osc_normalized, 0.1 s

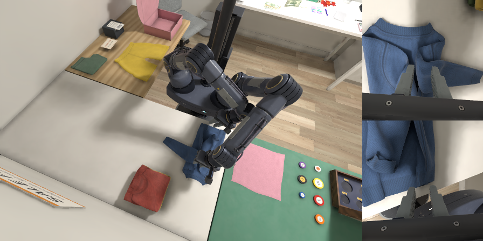R 288 137 64, 0 -49 -87, 1 -87 49, 23. L 530 137 66, 0 -31 -95, 0 -95 31, 28. Base. Camera 770 96 864, -47 -14 -87, -39 92 6

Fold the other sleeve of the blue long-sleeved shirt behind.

[-0.012, -0.087, 0.067, 0.094, 0.001, 0.056, 0.52, -0.003, -0.047, 0.052, 0.018, -0.001, -0.007, 0.49, 0.000, 0.000, 0.000]
